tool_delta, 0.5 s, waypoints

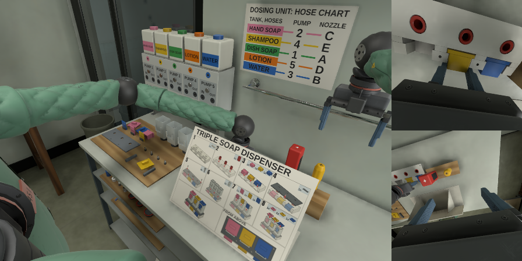R 405 319 512, 0 100 0, 73 0 -68, 110. L 179 638 734, 0 100 0, 73 0 -68, 43. Base. Camera 669, 0 52 85, 100 0 0

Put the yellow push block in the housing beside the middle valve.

R500500500500500500500 L501500503500500500490 B500500500
